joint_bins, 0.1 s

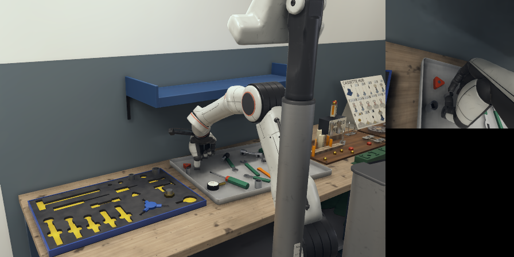R joints 0 26 89 -42 38 40, 777 -47 835, 3 -2 -100, 89 -45 4, 2, tips 24 49 154, 26 83 156, 9 61 105, -14 57 93, -30 56 84. Torso joints 343. Base. Camera -508 545 1436, 87 -39 -29, -41 -91 -1

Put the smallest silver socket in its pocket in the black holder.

128 128 128 128 128 128 0 129 128 128 128 128 128 128 128 128 128 128 128 128 129 128 128 128 128 128
